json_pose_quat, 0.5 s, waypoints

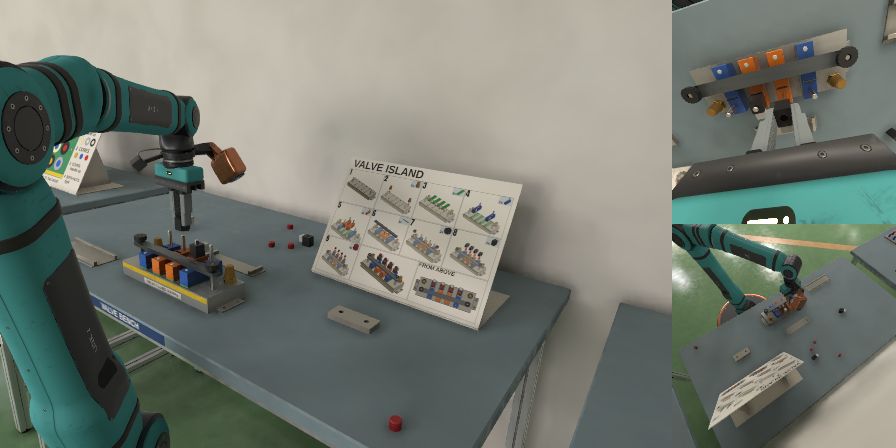R 402 136 143, 0 0 -100, 22 98 0, 21. Camera -385 -568 469, 88 37 -31, 40 -92 4
{"arm": {"position": [0.402, 0.136, 0.143], "rotation": [0.001, -0.111, -0.994, 0.000], "gripper": 0.021}}

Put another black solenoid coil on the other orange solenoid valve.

{"arm": {"position": [0.401, 0.135, 0.134], "rotation": [0.000, -0.109, -0.994, 0.002], "gripper": 0.009}}
